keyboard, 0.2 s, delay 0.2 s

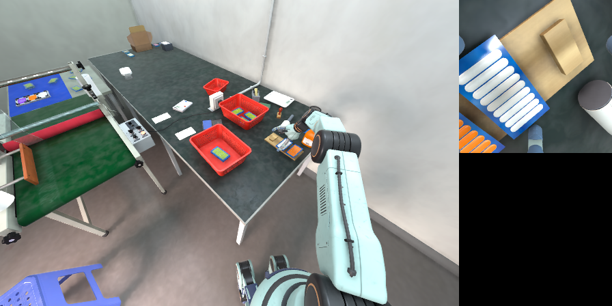R 331 691 691, -29 90 32, 36 -21 91, 141, tips 0 -79 147, 68 39 147, -68 39 147. Base. Head -7 50. Camera 734, 0 77 64, 100 0 0

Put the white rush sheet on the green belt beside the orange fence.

> x5 thumb 0 5 0 index -4 -2 0 middle 3 -2 0
